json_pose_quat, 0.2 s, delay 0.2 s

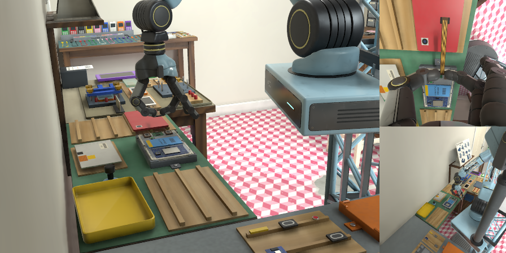R 471 -160 68, 0 1 -100, -97 -24 0, 8, tips 0 -18 158, 30 95 176, 0 14 160, -30 101 175. Base. Camera 428 1025 442, -4 -94 -33, -100 5 -4
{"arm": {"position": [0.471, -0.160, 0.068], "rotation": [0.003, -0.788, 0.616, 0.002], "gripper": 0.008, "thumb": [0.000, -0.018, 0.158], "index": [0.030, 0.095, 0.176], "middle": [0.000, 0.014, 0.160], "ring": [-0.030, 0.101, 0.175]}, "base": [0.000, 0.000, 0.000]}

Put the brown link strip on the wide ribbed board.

{"arm": {"position": [0.484, -0.250, 0.058], "rotation": [0.001, -0.787, 0.617, 0.000], "gripper": 0.000, "thumb": [0.000, -0.014, 0.156], "index": [0.030, 0.098, 0.175], "middle": [0.000, 0.009, 0.157], "ring": [-0.030, 0.110, 0.169]}}
